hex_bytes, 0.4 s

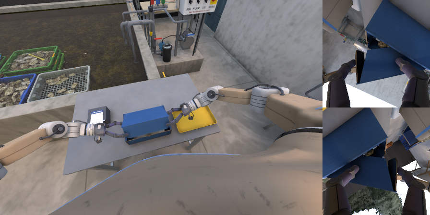R 36 586 283, -87 39 -30, 6 -52 -85, 90, tips 0 -51 146, 0 56 146. L -206 585 219, 90 39 17, -37 52 77, 95, tips 0 56 146, 0 -56 147. Base. Camera 720, 0 85 52, 100 0 0

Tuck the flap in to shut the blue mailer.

7F57F57D48CB8457E042F8007CC80080081B7FF7F280A7D873484682B3EE8008158038007E27FD800800800
